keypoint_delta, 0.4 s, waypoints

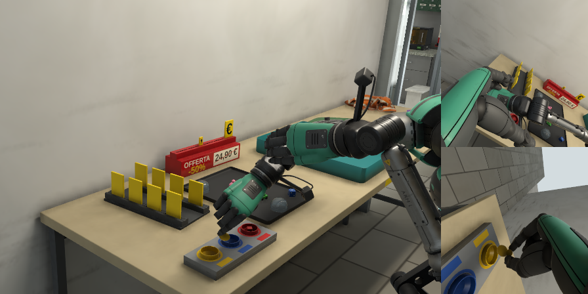R 35 532 984, -53 82 21, -37 -1 -93, 2, tips 15 34 124, 16 57 126, 7 44 72, -10 40 65, -21 39 59. L 176 290 919, 7 43 90, 100 -5 -5, 96, tips 15 12 123, 21 -106 124, 4 -106 125, -13 -107 122, -28 -104 102. Base. Camera 1480, 2 32 95, 100 -5 0

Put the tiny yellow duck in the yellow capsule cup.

R494504502498500496502500504t500502499i500498499m500500500r500500500l499500500 L500500500 B500500500
